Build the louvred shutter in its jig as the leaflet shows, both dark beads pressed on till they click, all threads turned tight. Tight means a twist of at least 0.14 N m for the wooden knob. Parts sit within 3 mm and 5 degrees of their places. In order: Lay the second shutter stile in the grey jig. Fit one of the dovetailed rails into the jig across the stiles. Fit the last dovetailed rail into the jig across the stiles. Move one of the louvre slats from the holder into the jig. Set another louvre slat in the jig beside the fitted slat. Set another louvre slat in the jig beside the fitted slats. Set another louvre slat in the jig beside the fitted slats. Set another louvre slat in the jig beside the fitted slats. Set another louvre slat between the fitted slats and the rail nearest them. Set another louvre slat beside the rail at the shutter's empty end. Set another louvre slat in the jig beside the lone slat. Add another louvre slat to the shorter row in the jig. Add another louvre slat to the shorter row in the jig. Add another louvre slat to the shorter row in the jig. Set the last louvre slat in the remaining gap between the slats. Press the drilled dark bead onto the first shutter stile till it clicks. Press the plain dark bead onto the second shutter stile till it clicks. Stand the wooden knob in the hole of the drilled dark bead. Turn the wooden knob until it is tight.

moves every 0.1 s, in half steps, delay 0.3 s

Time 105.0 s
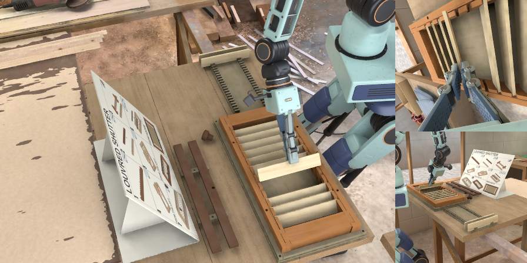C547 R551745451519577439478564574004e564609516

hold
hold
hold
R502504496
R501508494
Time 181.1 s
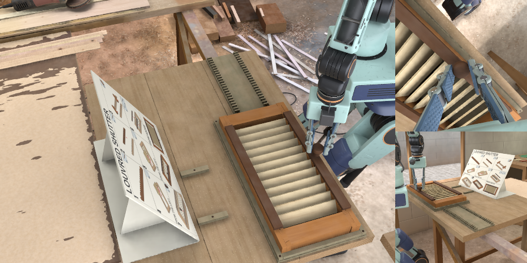C547 R570746461500600500598500479030e595602502

R500500500500452500500
R500500500500416500500
R500500500500398500500
R500500500500392500500
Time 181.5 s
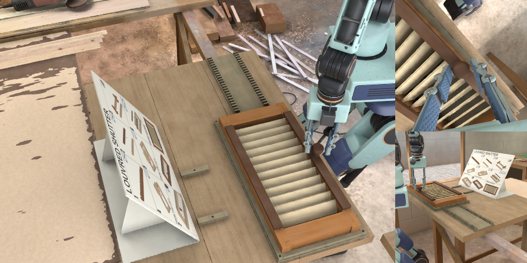C547 R570746461500600500599500487040e595602502

R500500500498392499500
R500500500498394499500e472500517
R500500500500396500500
R500500500500394500500
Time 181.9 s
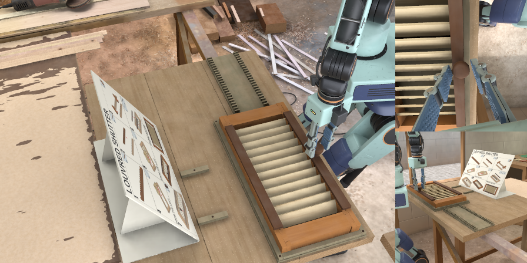C547 R570746461500600500580500560040e591602504

R500500500501394498500
R499500502501396498500
R500500500500396500500
R500500500500396500500
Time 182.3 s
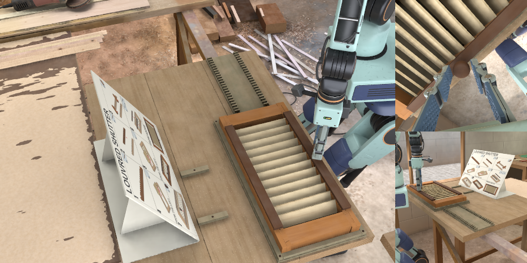C547 R570746461500600500513500599040e586602507

R500500500500394500500
R500500500500394500500
R500500500501392498500
R500500500501394498500e464510516
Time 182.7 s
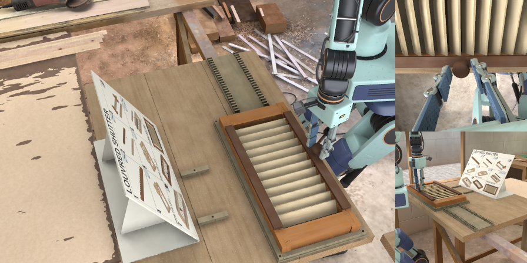C547 R570746461500600500440500580040e581603510

R500500500500396500500
R500500500500396500500
R500502500500394500500
R500502500501396498500
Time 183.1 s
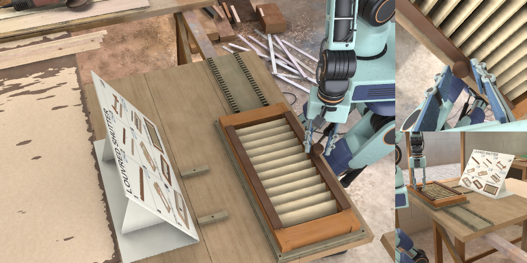C547 R570746461500600500401500512040e575605513

R502500501501396498500
R500500500500394500500
R500500500498396499500e456522522
R500500500501396498500
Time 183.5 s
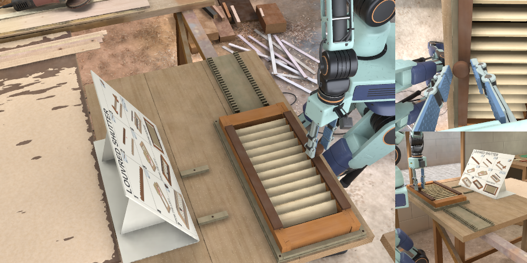C547 R570746461500600500422500437040e568607516

R499500502500394500500
R500500500500394500500
R502500501500394500500
R501502498501392498500
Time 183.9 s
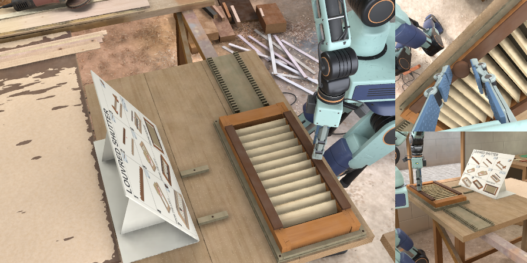C547 R570746461500600500490500401040e559612520

R500502500501392498500
R498500499498396499500
R500500500498394499500
R500500500500402500500e463540514
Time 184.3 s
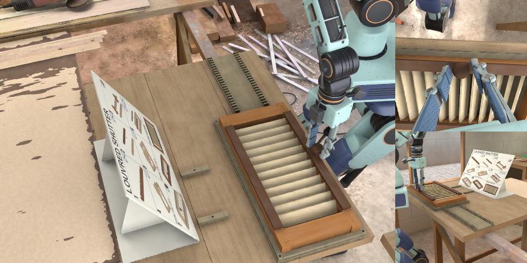C547 R570746461500600500557500418040e550618524

R500502500502438501500
hold
R502500501500498500500
hold
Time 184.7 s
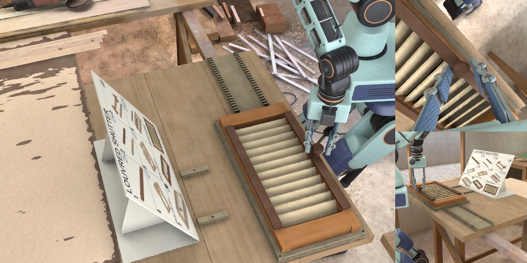C547 R570746461500600500598500481040e542626528

R500500500500500500478
R500500500500504500500
R500500500498514499500
R500500500498548499500
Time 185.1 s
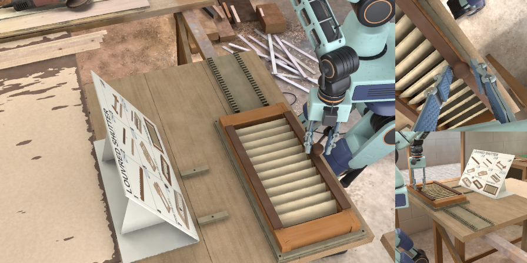C547 R570746461499600500599501490040e541627528

R500500500500586500500
R502500501502602501500
R500500500500606500500
R500500500500604500500
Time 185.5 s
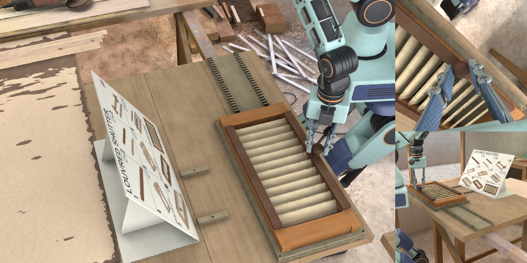C547 R570746461500600499594500465030e542625528

R500500500500604500500
R500500500500606500500
R500500500502604501500e537474482
R500500500502606501500
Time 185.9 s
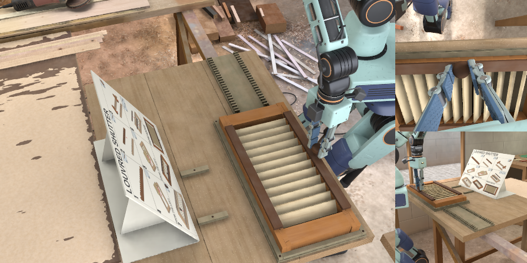C547 R570746461500600500541500409029e551617524

R500500500500604500500
R500498500502606501500
R500498500502604501500
R500498500502604501500
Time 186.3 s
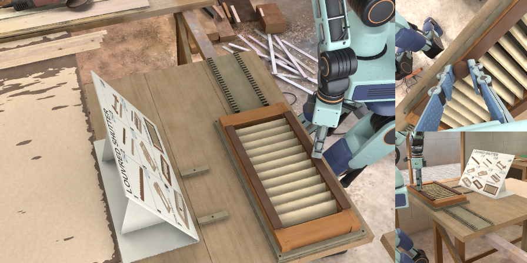C547 R570746461500600500463500407029e559611520

R500498500500606500500
R500498500499606502500
R500498500501606503500
R500498500500606500500
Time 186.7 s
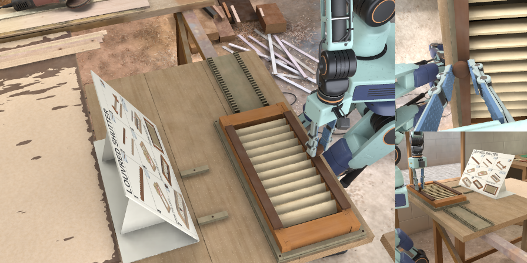C547 R570746461500600500413500451029e568607516

R500498500500604500500
R500498500500606500500
R500498500502606501500
R500498500502604501500
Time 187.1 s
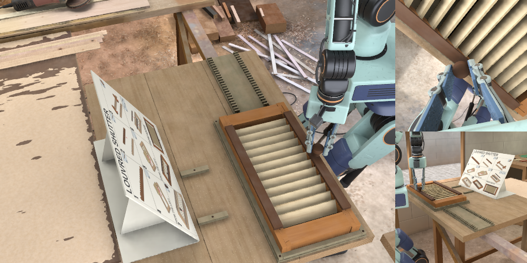C547 R570746461500600500404500529029e575604512

R500500500499606502500e521496491
R500498500501606503500
R500498500502606501500
R500500500500604500500
